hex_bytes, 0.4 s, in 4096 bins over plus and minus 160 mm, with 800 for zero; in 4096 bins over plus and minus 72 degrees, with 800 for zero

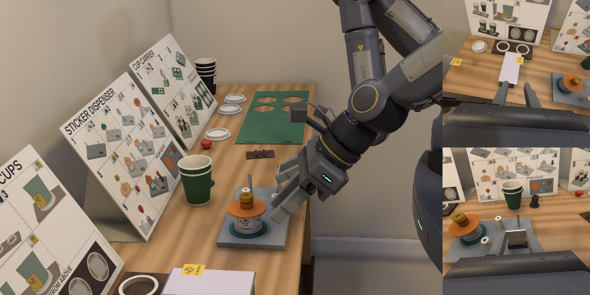R 99 562 1166, -86 48 18, 20 -1 98, 41. L 60 447 796, -67 74 6, 9 0 100, 34. Base. Camera 1444, -3 39 92, 100 7 0

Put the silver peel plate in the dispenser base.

7C8800817800800800B7A800800800800800800B19800800800
